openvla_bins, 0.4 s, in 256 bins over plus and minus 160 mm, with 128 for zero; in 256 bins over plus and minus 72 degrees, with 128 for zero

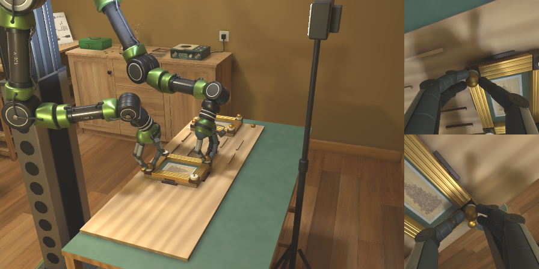R -191 103 1386, -5 92 39, -83 18 -53, 18, tips 0 -19 145, 12 16 146, -12 16 147. L 19 78 1433, 6 88 47, -67 39 -64, 17, tips 0 20 145, 12 -13 146, -12 -15 146. Camera 1572, -1 -90 -43

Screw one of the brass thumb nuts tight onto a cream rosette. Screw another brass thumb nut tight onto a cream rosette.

128 128 128 127 51 92 35 128 128 128 128 128 128 128 128 128 129 128 128 127 48 90 32 128 128 128 128 128 128 128 128 128
